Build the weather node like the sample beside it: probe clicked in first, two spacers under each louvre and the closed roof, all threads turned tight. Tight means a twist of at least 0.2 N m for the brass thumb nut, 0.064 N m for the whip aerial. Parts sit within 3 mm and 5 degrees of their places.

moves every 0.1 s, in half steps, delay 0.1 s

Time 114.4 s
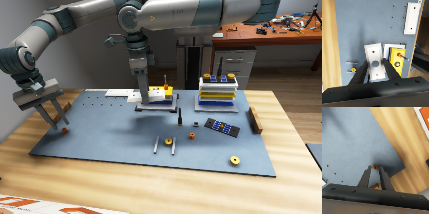C540 R393609364501600500420501440031e390534449 L478590377500600499497501600057e564523381

L530404581502520499500
L533448588502520499500e512470497
L531492591502520499500e514492497
L530520581501518497500e509510496
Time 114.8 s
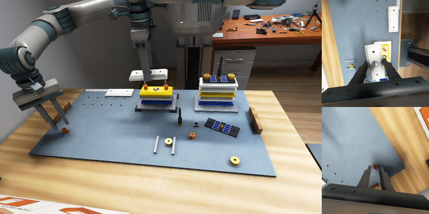C540 R393609364501600500420501440031e390534449 L482576390500600499508501600057e567514381

L523526564502514499500
L515518539502510499500
hold
L506502509500502500500
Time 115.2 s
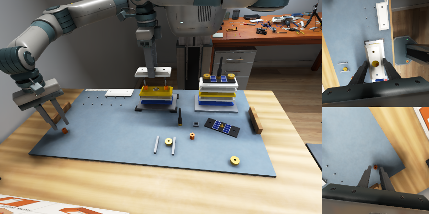C540 R393609364501600500420501440031e390534449 L486580399500600500516500599057e568515380

hold
hold
hold
R501508504501500502500 L503508501
R500518504 L503516501
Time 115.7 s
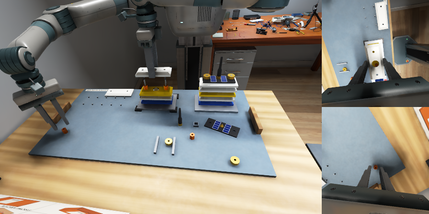C540 R393609364501600500420501440031e390534449 L486580400500600500516500599057e569516380

R500528504 L503526501
R499530503 L501528502
R501526502 L501526502
R503518501 L503524501
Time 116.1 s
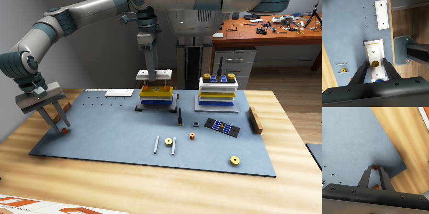C540 R393613364500600500420500440031e390535449 L486584400500600500516500599057e569518380

L503526501
R503502501 L503528501
L503528501
L503522501
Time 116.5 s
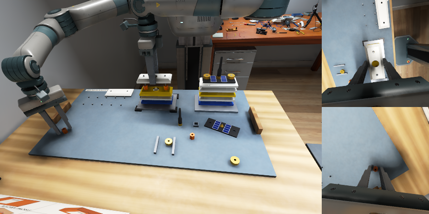C540 R393616364500600500420500440031e391537449 L486588400500600500516500599057e568521380

L503514501
hold
hold
hold
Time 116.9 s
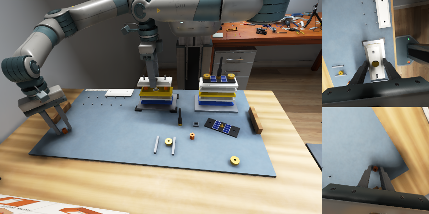C540 R393616364500600500420500440031e391537449 L486591399500600500516500599057e568523380

hold
R501498502501500502478 L503516503
L503532503
L503540501
